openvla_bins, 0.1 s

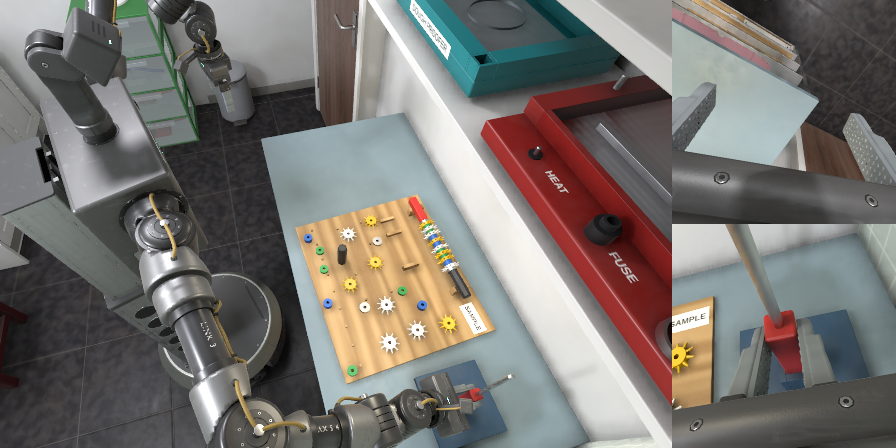R 300 381 815, 81 10 57, 27 80 -53, 23. L -326 -366 1056, -1 55 83, -54 -71 46, 110. Base. Camera 1017, 1 -55 -83

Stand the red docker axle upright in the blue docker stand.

128 129 129 128 128 128 0 128 128 128 128 128 128 255 128 128 128
